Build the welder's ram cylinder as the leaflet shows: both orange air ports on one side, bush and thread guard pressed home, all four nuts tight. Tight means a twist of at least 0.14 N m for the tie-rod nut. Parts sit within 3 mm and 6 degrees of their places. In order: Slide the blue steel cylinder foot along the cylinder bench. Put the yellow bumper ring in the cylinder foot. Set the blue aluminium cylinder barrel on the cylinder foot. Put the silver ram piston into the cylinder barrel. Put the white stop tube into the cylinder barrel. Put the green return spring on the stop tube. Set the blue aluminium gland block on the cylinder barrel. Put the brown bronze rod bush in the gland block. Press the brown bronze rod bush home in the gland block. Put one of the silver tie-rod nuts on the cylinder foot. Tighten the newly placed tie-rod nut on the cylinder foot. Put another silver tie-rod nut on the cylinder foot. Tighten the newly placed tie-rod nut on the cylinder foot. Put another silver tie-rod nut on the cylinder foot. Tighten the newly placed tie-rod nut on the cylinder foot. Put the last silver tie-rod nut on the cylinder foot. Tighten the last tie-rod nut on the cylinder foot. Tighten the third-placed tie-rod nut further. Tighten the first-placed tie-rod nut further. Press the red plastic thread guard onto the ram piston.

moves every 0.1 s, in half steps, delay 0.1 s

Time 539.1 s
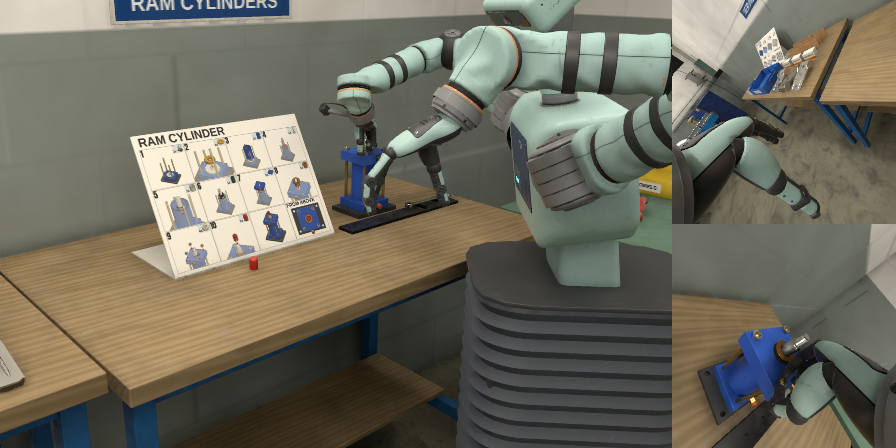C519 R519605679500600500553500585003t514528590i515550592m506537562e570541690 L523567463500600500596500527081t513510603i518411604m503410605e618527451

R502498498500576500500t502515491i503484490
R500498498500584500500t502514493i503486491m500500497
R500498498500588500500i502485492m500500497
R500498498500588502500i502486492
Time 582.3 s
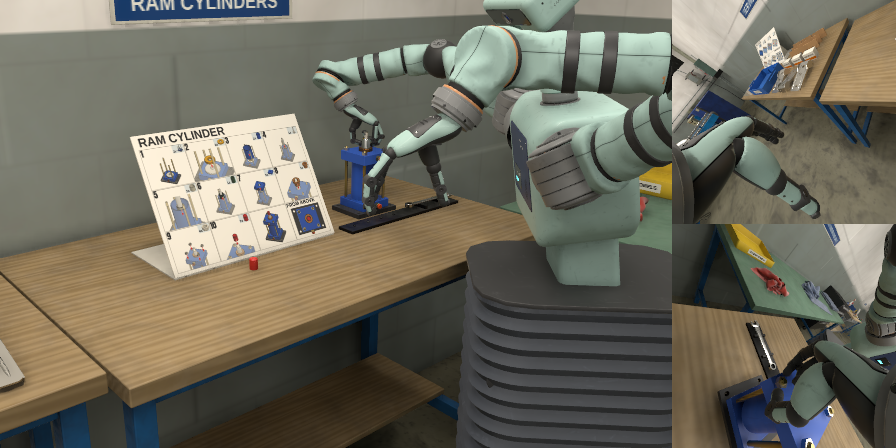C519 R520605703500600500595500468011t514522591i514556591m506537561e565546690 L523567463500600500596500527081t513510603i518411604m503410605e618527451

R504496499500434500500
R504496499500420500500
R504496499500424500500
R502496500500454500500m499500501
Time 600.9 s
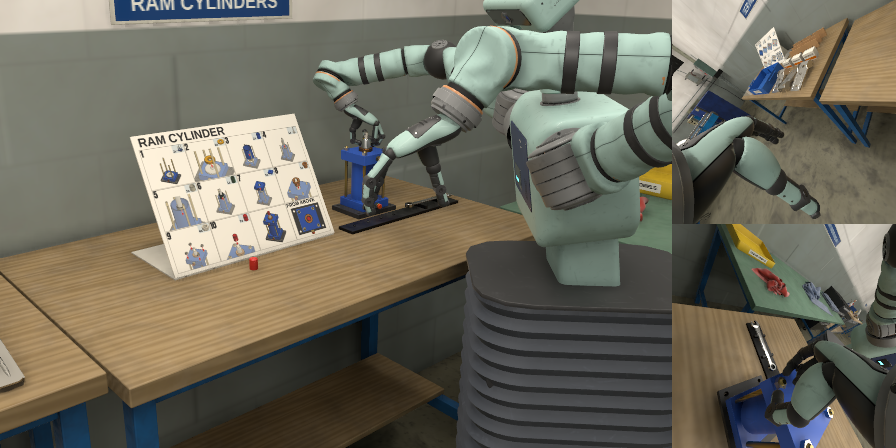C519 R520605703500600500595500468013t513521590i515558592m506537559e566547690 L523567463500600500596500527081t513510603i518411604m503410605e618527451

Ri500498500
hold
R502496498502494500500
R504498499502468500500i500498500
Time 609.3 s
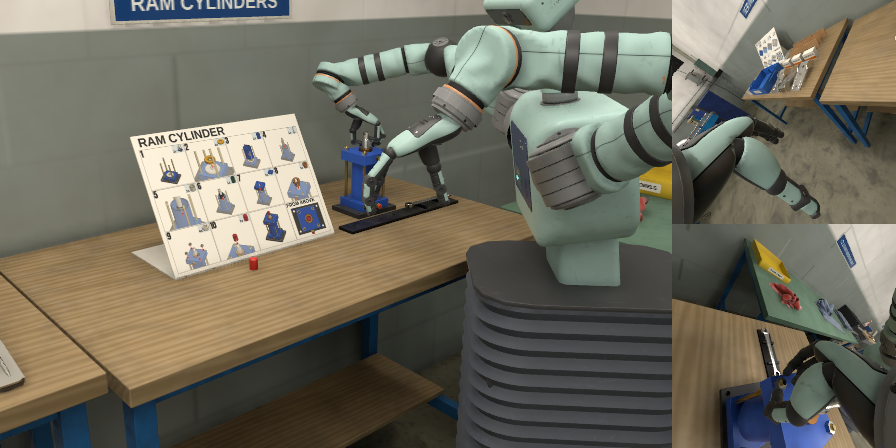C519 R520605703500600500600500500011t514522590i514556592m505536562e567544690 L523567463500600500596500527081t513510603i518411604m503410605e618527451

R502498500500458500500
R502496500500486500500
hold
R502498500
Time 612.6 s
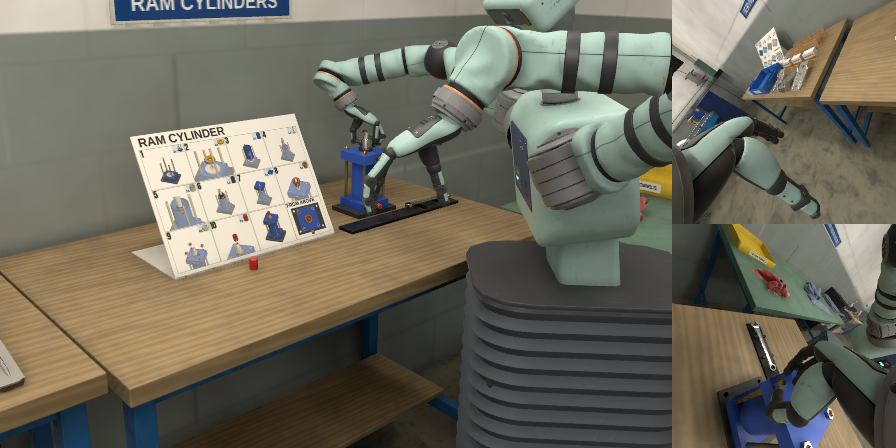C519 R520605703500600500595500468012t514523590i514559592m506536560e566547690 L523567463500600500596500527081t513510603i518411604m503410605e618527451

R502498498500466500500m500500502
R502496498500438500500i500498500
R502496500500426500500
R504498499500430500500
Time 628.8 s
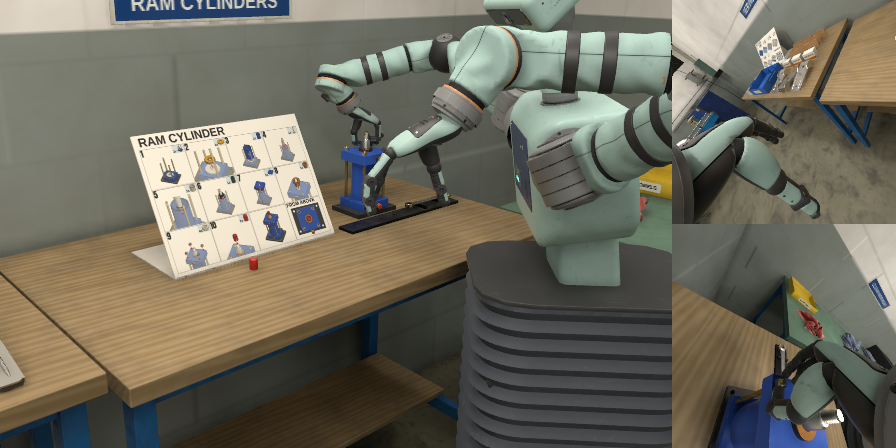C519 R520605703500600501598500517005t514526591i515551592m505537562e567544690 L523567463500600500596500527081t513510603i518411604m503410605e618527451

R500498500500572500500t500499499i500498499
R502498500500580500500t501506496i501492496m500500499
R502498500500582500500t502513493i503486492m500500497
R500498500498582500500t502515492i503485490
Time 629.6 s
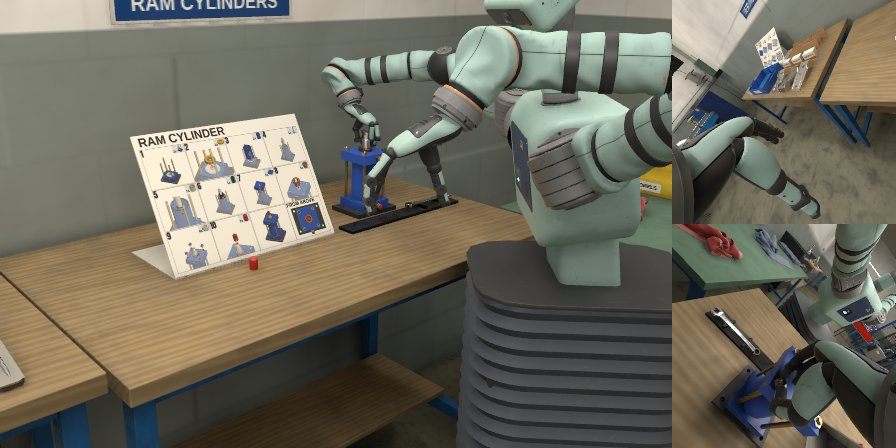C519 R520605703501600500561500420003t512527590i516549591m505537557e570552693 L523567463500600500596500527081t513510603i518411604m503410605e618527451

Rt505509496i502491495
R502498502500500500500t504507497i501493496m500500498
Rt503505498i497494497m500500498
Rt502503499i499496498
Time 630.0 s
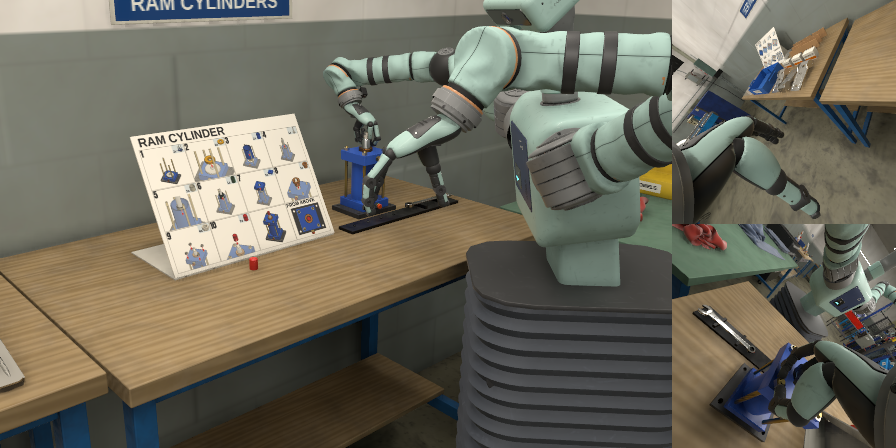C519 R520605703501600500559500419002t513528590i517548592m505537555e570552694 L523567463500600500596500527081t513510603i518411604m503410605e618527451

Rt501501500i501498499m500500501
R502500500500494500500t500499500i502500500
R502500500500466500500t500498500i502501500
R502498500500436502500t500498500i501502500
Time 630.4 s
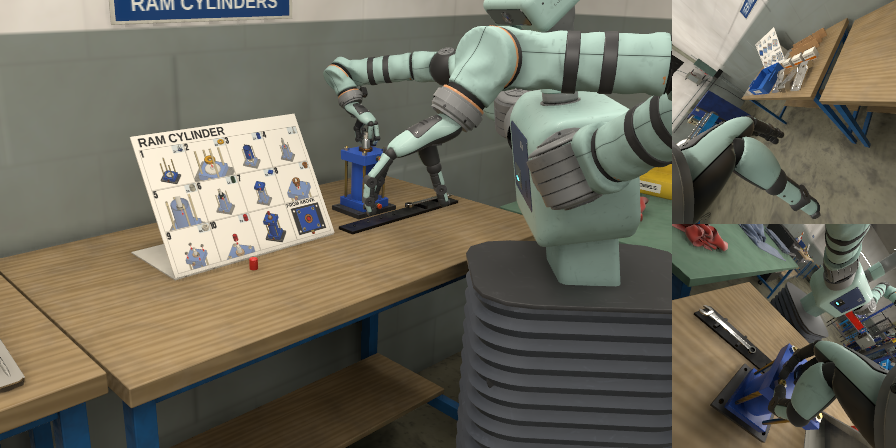C519 R520605703500600500563500423003t513527590i518549592m505537555e568551693 L523567463500600500596500527081t513510603i518411604m503410605e618527451

R502498500500422502500t500497500i501502499
R502498498502426500500t500495500i500507499m500500502
R502496498502456498500t500497501i498508500m500500504
R504496499500486500500i497506500m500500505
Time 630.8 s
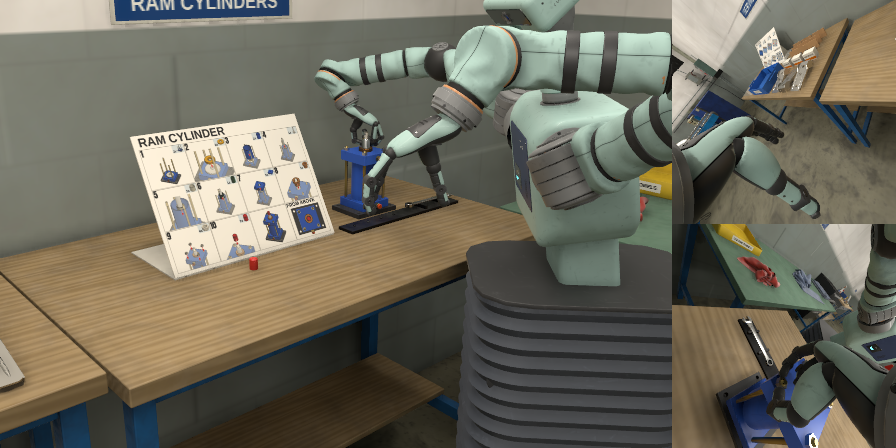C519 R520605703500600500594500465010t513523590i519554591m505537556e565547690 L523567463500600500596500527081t513510603i518411604m503410605e618527451

R504498499500498500500t501500500i497501500m500500504
Ri498499500m500500503
R502496500500494500500i498499500
R502496500500468500500
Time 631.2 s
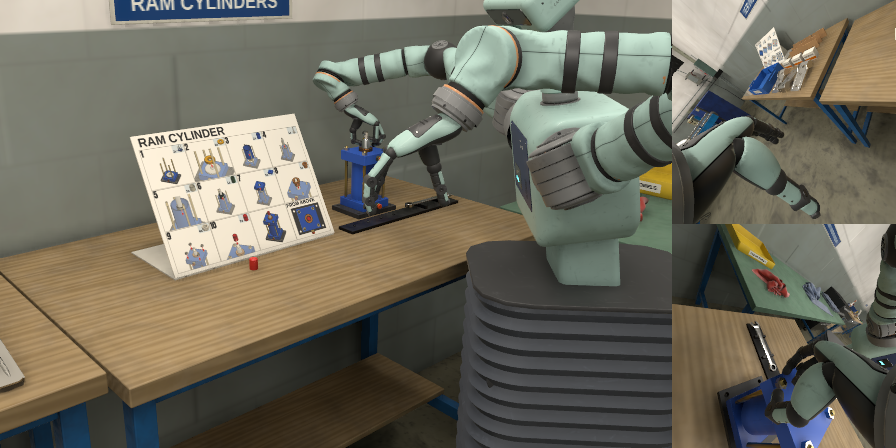C519 R520605703500600500595500468012t514522590i515557591m505537561e565547690 L523567463500600500596500527081t513510603i518411604m503410605e618527451

R502496498500438500500m500500501
R504496497500424500500
R504496497500430500500
R502498500500458500500
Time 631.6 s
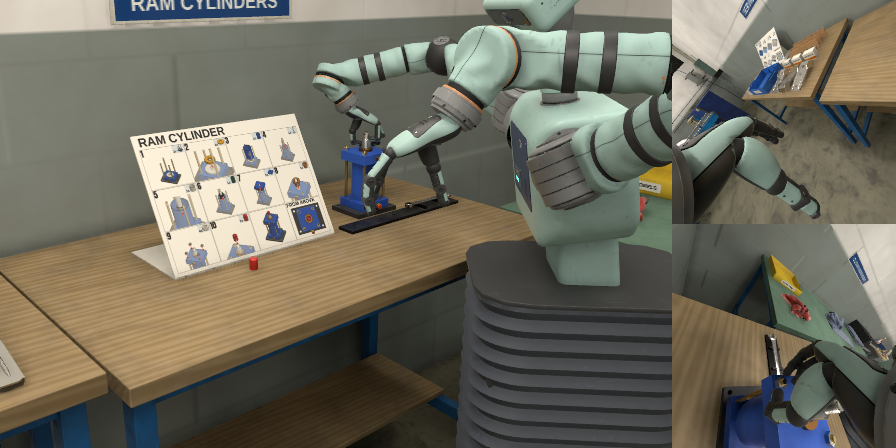C519 R520605703500600500599500514012t514522590i514557591m505536562e568543690 L523567463500600500596500527081t513510603i518411604m503410605e618527451

R502498500500486500500
hold
hold
Rt500502500i500497500
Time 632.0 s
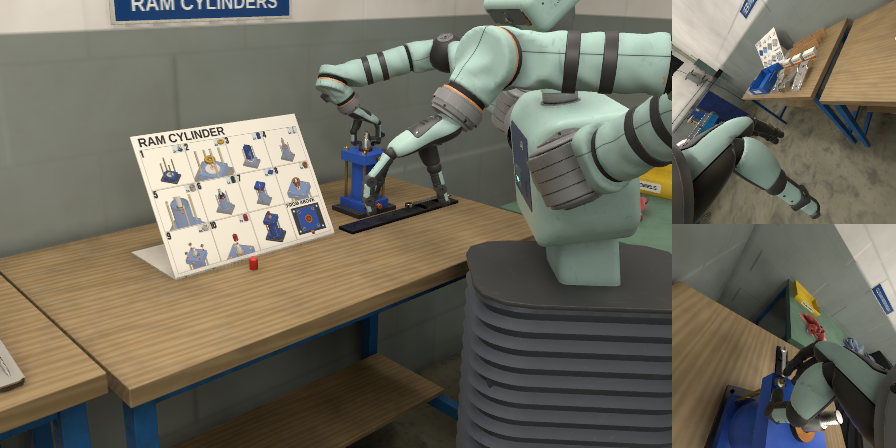C519 R520605703500600500597500526012t514522590i514557591m505536562e568543690 L523567463500600500596500527081t513510603i518411604m503410605e618527451

R502496500t500505500i500495500
hold
R502496500500506502500i500495500
R502498500500530502500i500497500
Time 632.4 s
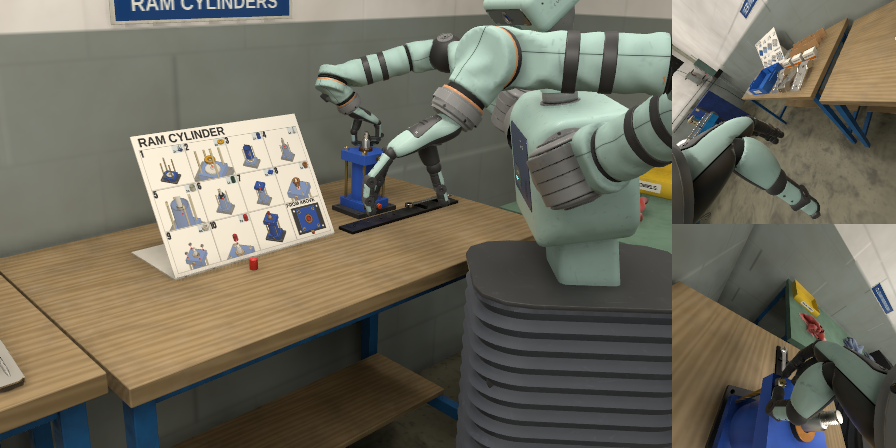C519 R520605703500600500597500525006t514526590i515552592m505536562e568543690 L523567463500600500596500527081t513510603i518411604m503410605e618527451

R502498500500558500500t500501500
R502498500500574500500t500500499i500497498
R500498500500582500500t501508495i502490494m500500498
R502498500500586500500t502515492i503485490m500500497
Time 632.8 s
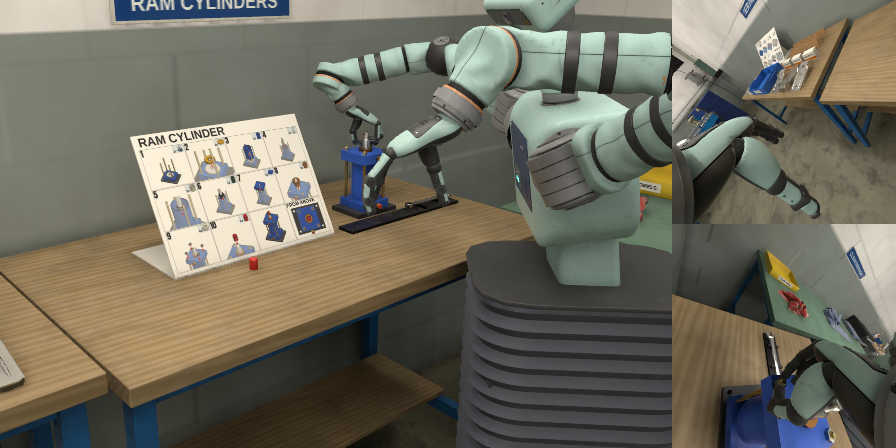C519 R520605703500600500598500480004t514526590i515550591m505536562e565547690 L523567463500600500596500527081t513510603i518411604m503410605e618527451

R502498500500584500500
R502498500500578500500t503515493i503485492m500500497
R502498502500568500500t504514493i502486492m500500497
R502498502500540500500t505512494i502488494
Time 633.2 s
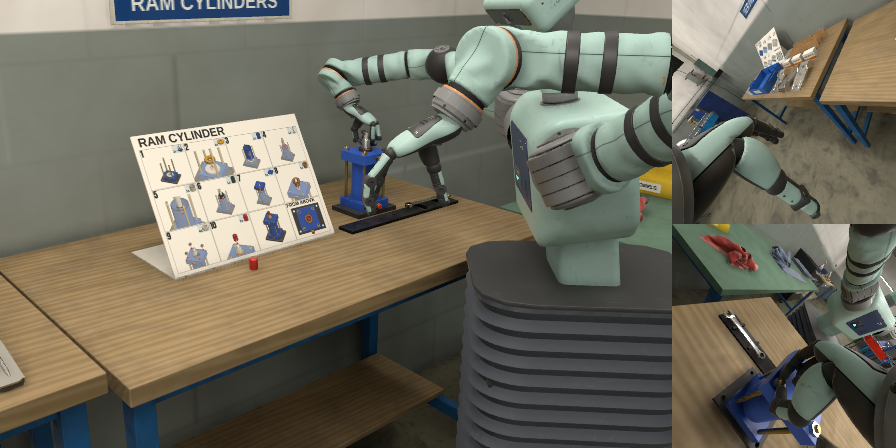C519 R520605703501600501568500427003t512527590i516548591m505537559e569551693 L523567463500600500596500527081t513510603i518411604m503410605e618527451

Rt505511495i502490494m500500497
Rt505509496i502491495
Rt505507497i501492496m500500497
R504500501500500502500t502505498i498494497
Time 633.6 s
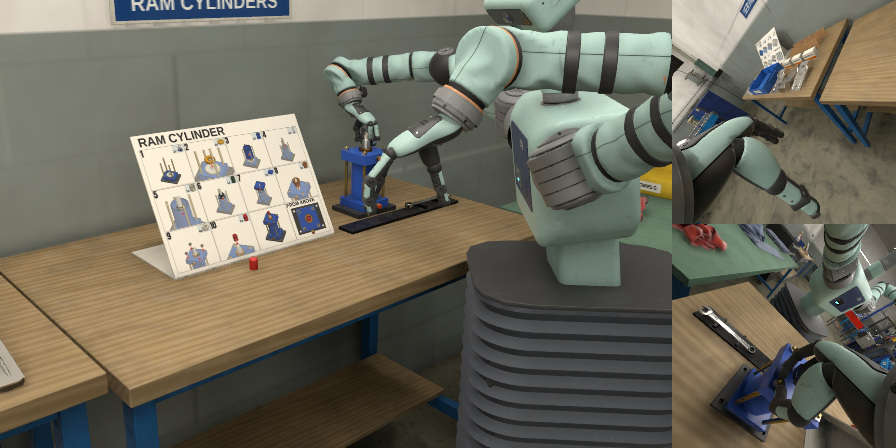C519 R520605703501600500559500419002t513528590i518548591m505537556e570552693 L523567463500600500596500527081t513510603i518411604m503410605e618527451

Rt501502499i500498499m500500501
R502500502500492500500t499500500i502500500
R502500502500464500500t500499500i502501500
R504500499500436500500t500497501i501502500
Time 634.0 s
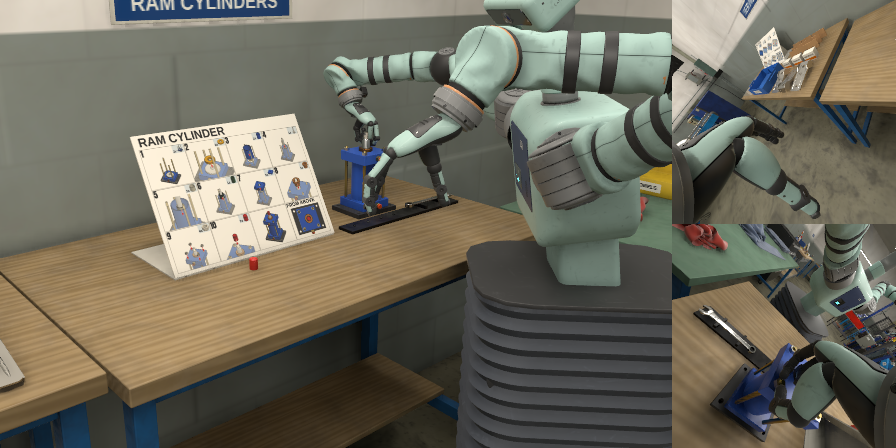C519 R520605703500600500563500423003t513527589i518549592m505537556e568551693 L523567463500600500596500527081t513510603i518411604m503410605e618527451

R504498499500424500500t500496501i501502500
R502498498500426500500t500494502i500506500m500500501
R502496498500454500500t500496500i498506499m500500503
R504496499500484500500t501499500i497506500m500500505
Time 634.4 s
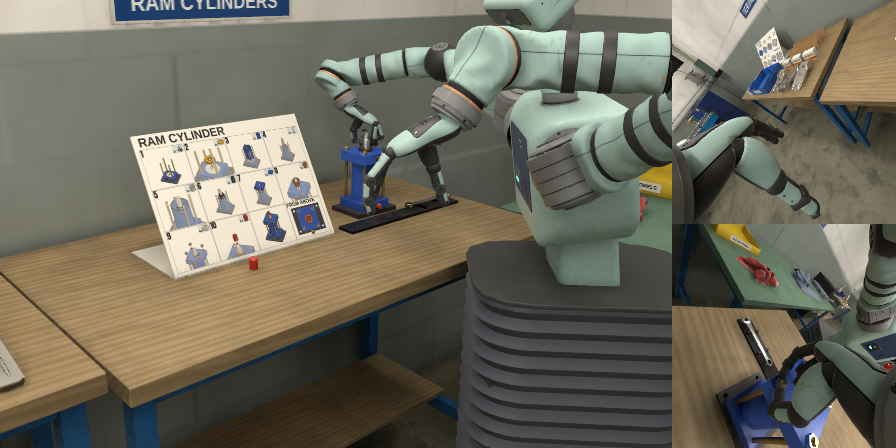C519 R520605703500600500593500464010t513522591i518553592m505537557e565547691 L523567463500600500596500527081t513510603i518411604m503410605e618527451

Ri497503500
R502498500i498500500m500500503
Rt501501500m500500502
hold
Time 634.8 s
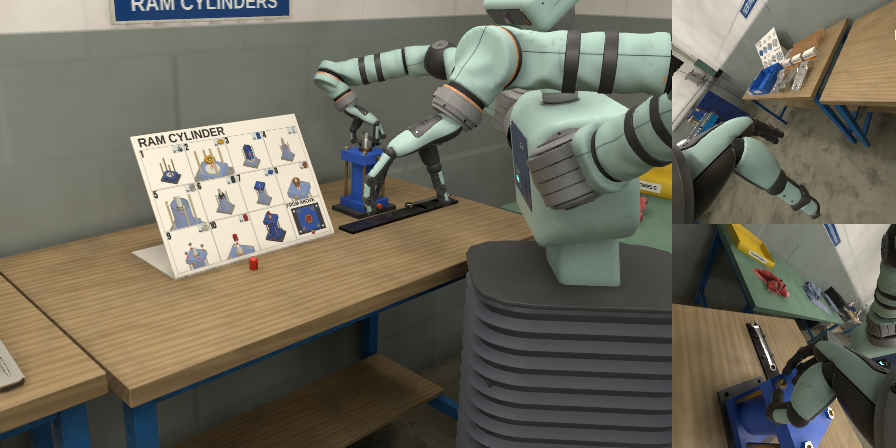C519 R520605703500600500595500467012t513522590i515557591m505536561e565547690 L523567463500600500596500527081t513510603i518411604m503410605e618527451

R502496500500494500500
R504496499500468500500
R504496497500442500500
R504498499502430500500
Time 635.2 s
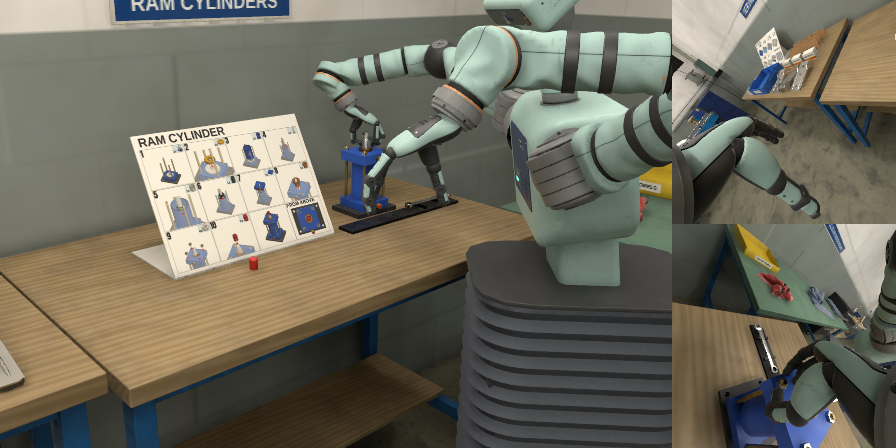C519 R520605703500600500599500484011t514523590i515556591m505536562e566545690 L523567463500600500596500527081t513510603i518411604m503410605e618527451

R502496500500434500500
R502496498500460500500
R502498498500486500500
R502498500
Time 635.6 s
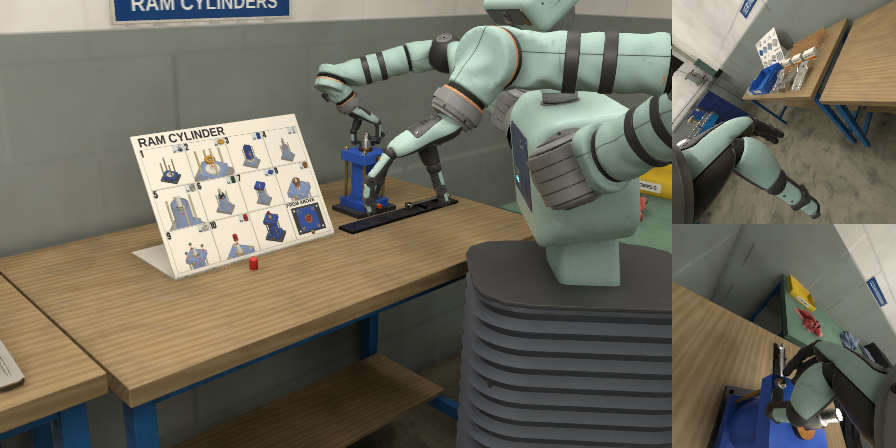C519 R521605703500600500597500522011t514523590i515556591m505536562e568543690 L523567463500600500596500527081t513510603i518411604m503410605e618527451

hold
Rt501502500i500498500
Rt500504500i500495500
hold
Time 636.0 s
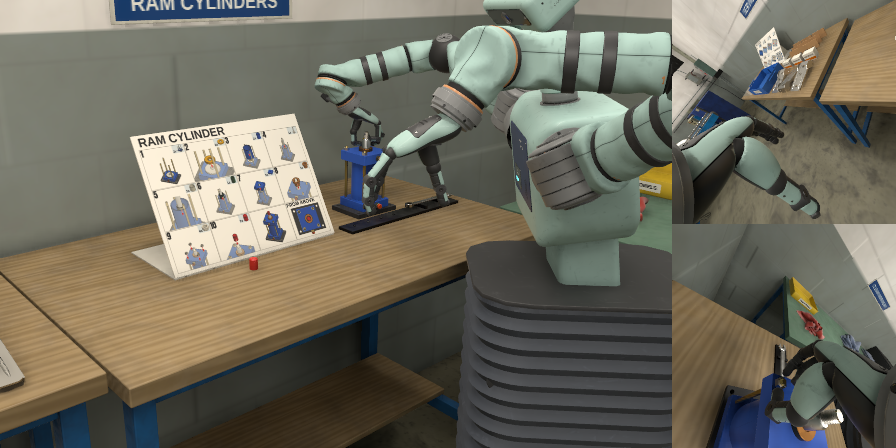C519 R520605703500600500597500523010t514524590i515555591m505536562e568543690 L523567463500600500596500527081t513510603i518411604m503410605e618527451

R502496500500502502500t500503500i500495500
R502498500500506502500t500502500
R502498500500528500500t500502500
R502496500500556500500t500501499i500497499
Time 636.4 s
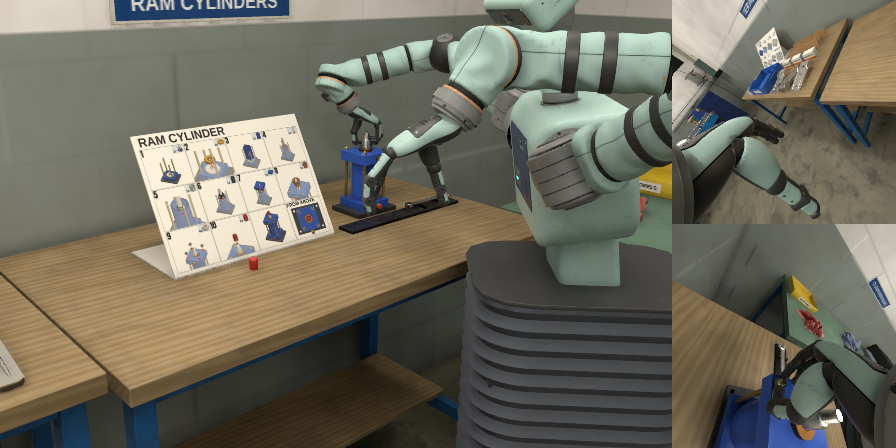C519 R520605703500600500598500518004t514527591i515550592m505536562e567544690 L523567463500600500596500527081t513510603i518411604m503410605e618527451

R502498500500572500500t501509495i502491495m500500498
R502498500500580500500t502515491i503485490m500500497
R502498500500584500500t503514492i503486491
R502498502500582500500i502486492m500500497
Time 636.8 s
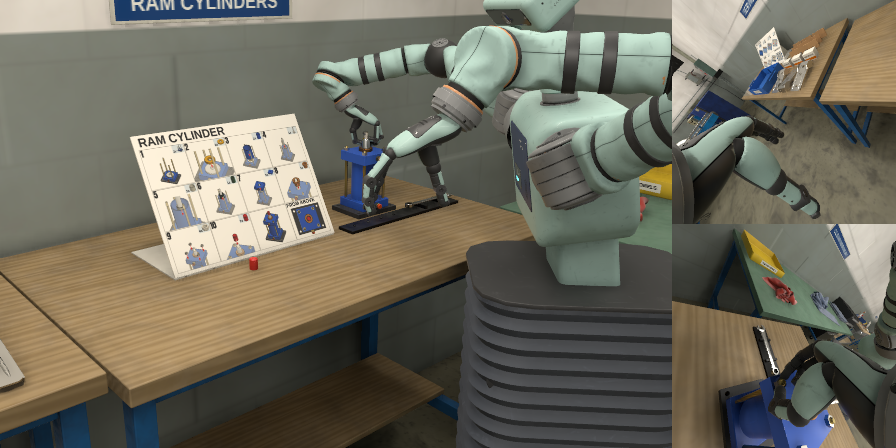C519 R520605703500600500593500462003t512527590i516549591m505536560e566548691 L523567463500600500596500527081t513510603i518411604m503410605e618527451

R502498502500576500500t505513494i502488494m500500497
R503498504500566500500t505511495i501489495
R504498503500540502500t505510496i501491496m500500497e518520514
Rt505508496i501493496
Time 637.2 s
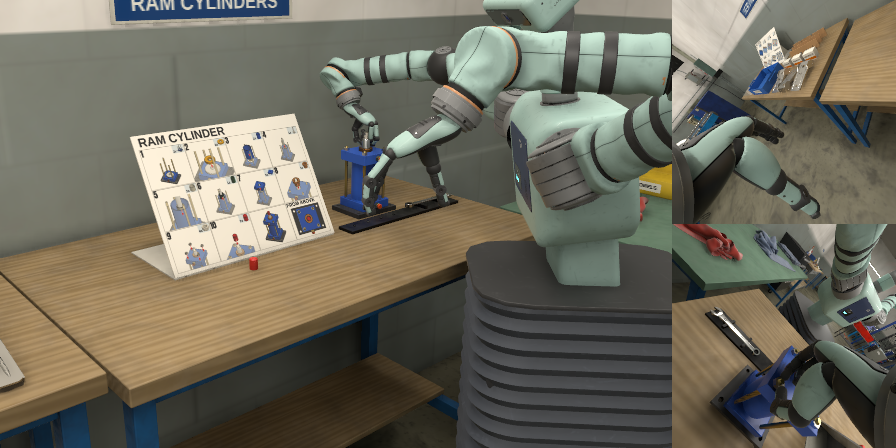C519 R520605702501600500561500421002t512528590i515548592m506537557e570552694 L523567463500600500596500527081t513510603i518411604m503410605e618527451

Rt505506498i501495497m500500497
Rt505504498i501496497
Rt503503499i501497498
Rt500501500i500499500m500500501
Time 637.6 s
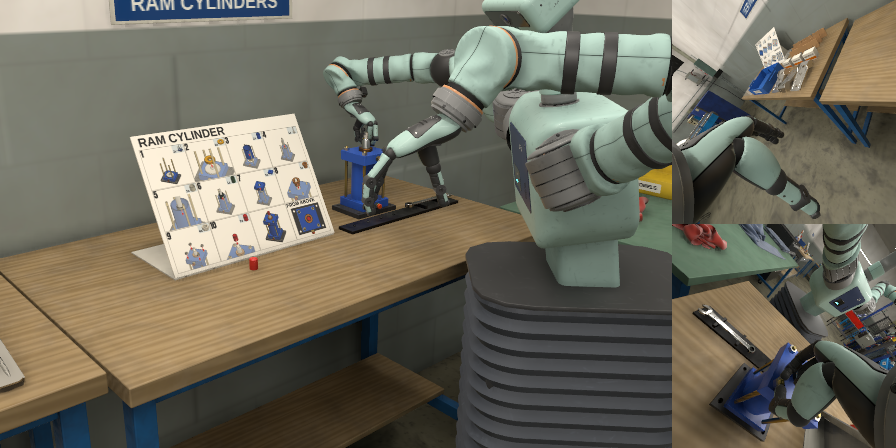C519 R520605702500600500559500419003t514527590i515549592m506537554e570553694 L523567463500600500596500527081t513510603i518411604m503410605e618527452

R504500503500492500500t499500500i500500501
R504500501500464500500t499499500i500501500
R504500499500436500500t500498500i500502499
R502498498500424500500t499497500i499503499
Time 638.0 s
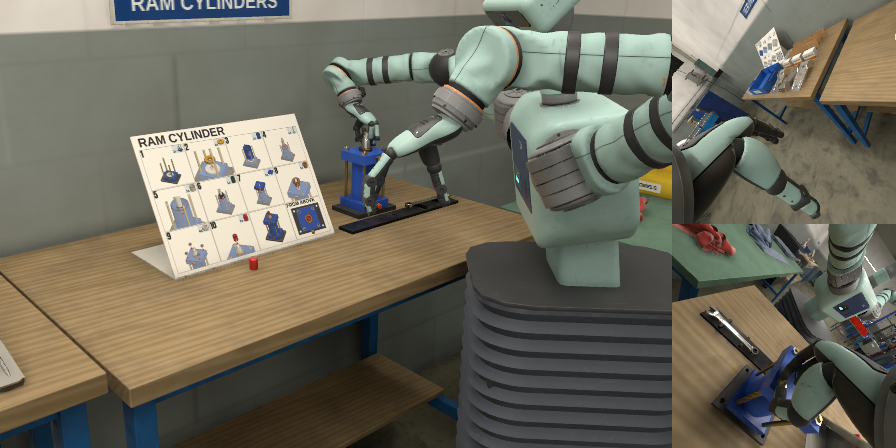C519 R520605703500600500573500431004t513527590i515550592m506537555e567551692 L523567463500600500596500527081t513510603i518411604m503410605e618527452

R502498498500426500500t499494502i499507500m500500501
R502496498500454500500t500494502i499506500m500500504
Rt501498500m500500505
R504498499502498500500t502501499m500500505
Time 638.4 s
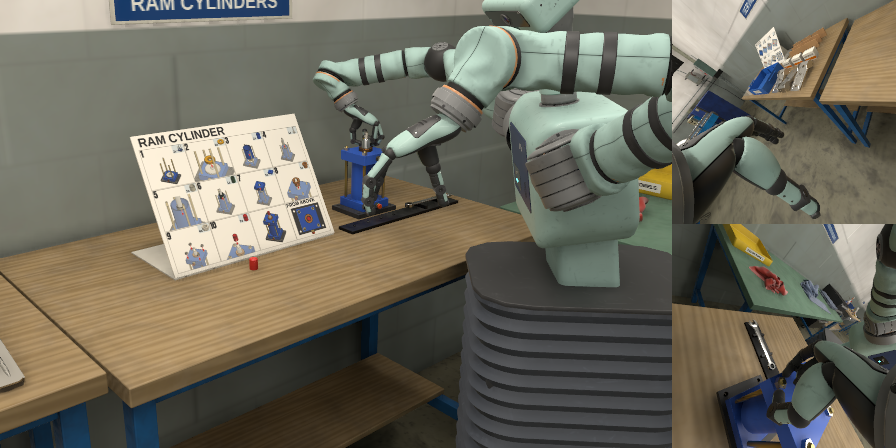C519 R520605703500600500595500467013t512521591i514556592m506536557e566548691 L523567463500600500596500527081t513510603i518411604m503410605e618527452

Rt502502499m500500504
R502498500500500500500i500499500
hold
hold
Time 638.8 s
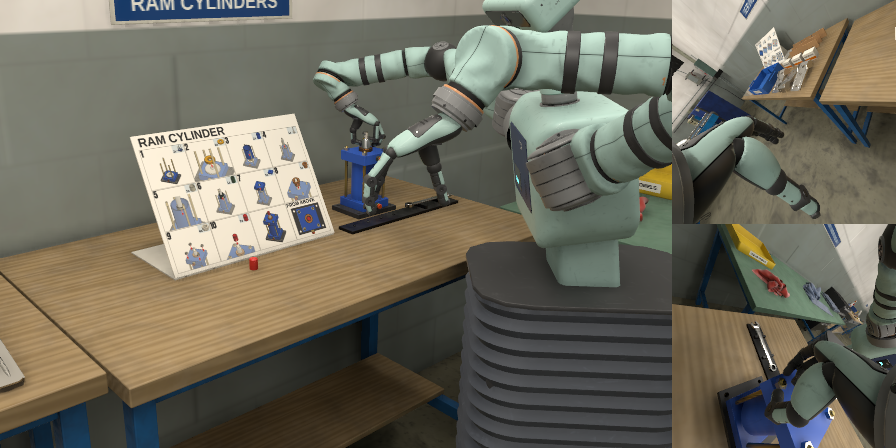C519 R520605703500600500595500468012t514522590i514557591m506536562e566548691 L523567463500600500596500527081t513510603i518411604m503410605e618527451

hold
R502496500500496500500
R502496500500470500500
R502498500500440500500
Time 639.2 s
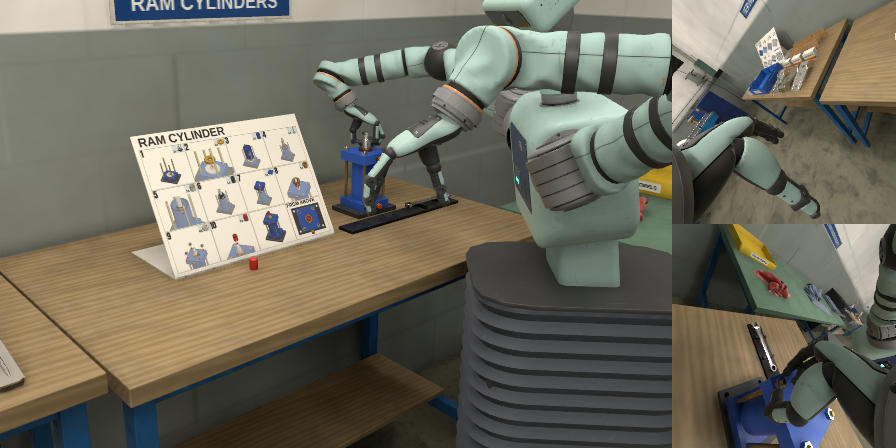C519 R520605703500600500597500477011t514522590i514556592m506536562e566547691 L523567463500600500596500527081t513510603i518411604m503410605e618527451

R502496500500430500500
R504496499500434500500
R504496499500458500500
hold
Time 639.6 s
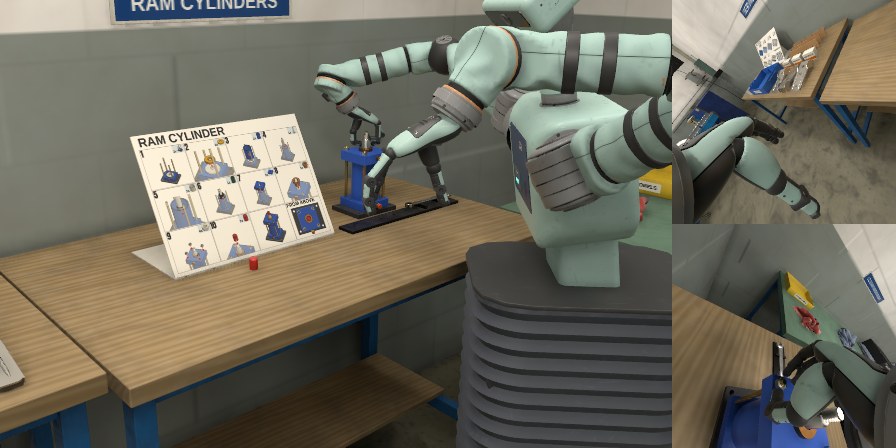C519 R521605703500600500598500522011t514522590i514556592m506536562e568544691 L523567463500600500596500527081t513510603i518411604m503410605e618527452

R502498500
hold
Rt500502500i500497500
Rt500504500i500495500
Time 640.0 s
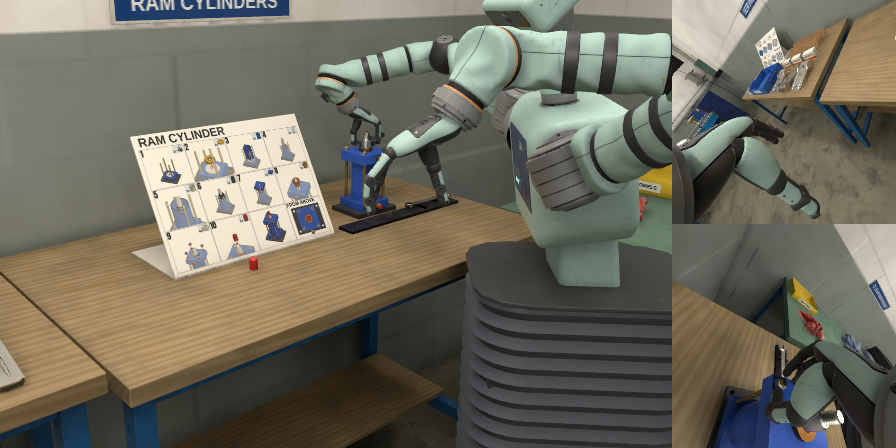C519 R520605703500600500597500523011t514522590i514556592m506536562e568544691 L523567463500600500596500527081t513510603i518411604m503410605e618527451

hold
Rt500504500i500496500
R502498500500506502500i500497500
R502498500500530502500t500499500i500499500
